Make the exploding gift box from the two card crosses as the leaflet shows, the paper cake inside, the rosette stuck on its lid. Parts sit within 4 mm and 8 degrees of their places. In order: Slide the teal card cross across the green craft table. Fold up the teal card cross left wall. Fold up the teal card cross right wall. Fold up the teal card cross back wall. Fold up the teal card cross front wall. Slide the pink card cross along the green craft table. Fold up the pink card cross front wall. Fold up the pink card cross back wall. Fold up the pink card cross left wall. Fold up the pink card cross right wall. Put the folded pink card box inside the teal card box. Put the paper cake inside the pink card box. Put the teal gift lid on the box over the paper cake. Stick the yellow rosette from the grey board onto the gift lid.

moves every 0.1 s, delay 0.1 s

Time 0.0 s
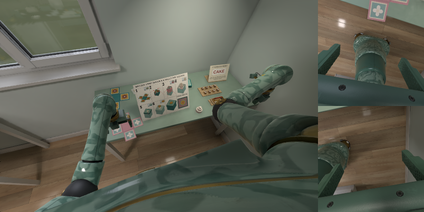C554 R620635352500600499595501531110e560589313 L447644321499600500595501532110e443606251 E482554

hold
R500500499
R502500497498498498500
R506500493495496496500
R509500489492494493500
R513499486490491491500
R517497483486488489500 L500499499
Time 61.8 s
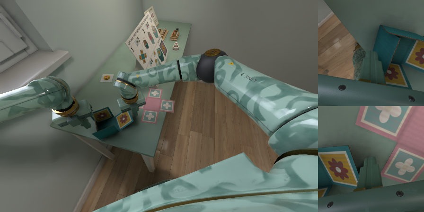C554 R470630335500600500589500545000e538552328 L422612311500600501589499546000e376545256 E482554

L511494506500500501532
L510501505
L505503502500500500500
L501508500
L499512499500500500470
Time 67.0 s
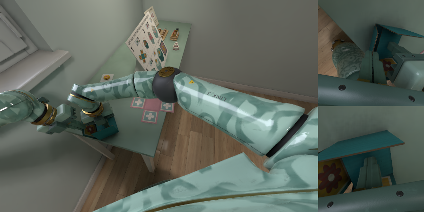C554 R439624319500600500590500544000e509551314 L419614309530594516584466543000e369551238 E482554

R524474511
R525476512
R518474509e519486514
R505472502
R487481493
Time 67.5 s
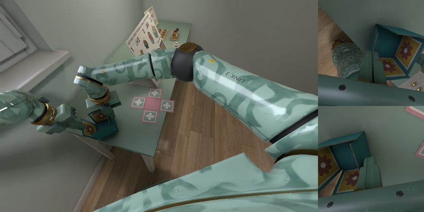C554 R448611324499600500590501544000e519542322 L418614309530594516584466543000e369551238 E482554

R473494486
R478507488
R491512495
R505510503
R513505506
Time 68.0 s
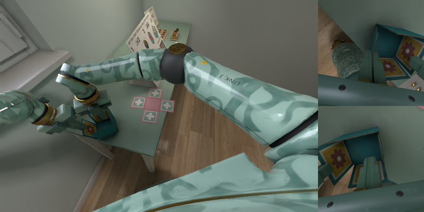C554 R440612320500600500590500544000e512544317 L419614310530594516584466543000e369551238 E482554

R513502506 L503500500498500503500
R508498504 L504499501497500506500
R504489502 L505498502496500507500
R503481501 L505498502496500507500
R511481505 L504499501498500505500
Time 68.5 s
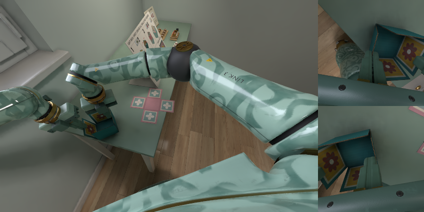C554 R445610322500600500590500544000e516541320 L420614310523597511586474544000e371550244 E482554

R521485510
R527488512
R525489512 L500500500
R516493507
R506497502
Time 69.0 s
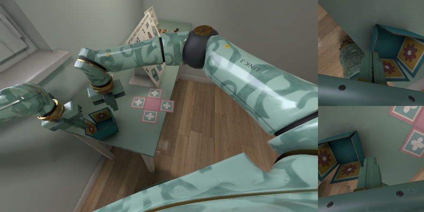C554 R456603327499600500590501544000e527536326 L420614310520597510587477544000e371550244 E482554

hold
hold
L501500500500500500516
hold
hold
